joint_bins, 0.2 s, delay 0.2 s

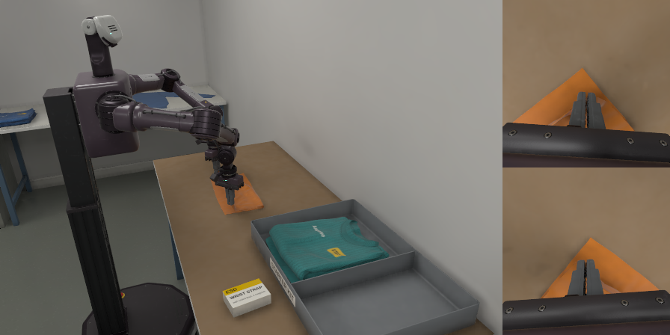R joints 85 31 -115 94 -63 -6 112, 456 -139 850, 0 0 -100, -65 76 0, 2. L joints 86 35 -116 91 -62 -3 97, 478 181 851, 0 0 -100, 75 66 0, 3. Torso joints 795. Base. Camera 107 -1569 1645, 27 87 -40, 95 -32 -5

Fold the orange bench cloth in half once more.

125 126 122 127 135 125 129 7 123 128 126 128 133 123 127 7 130 128 128 128
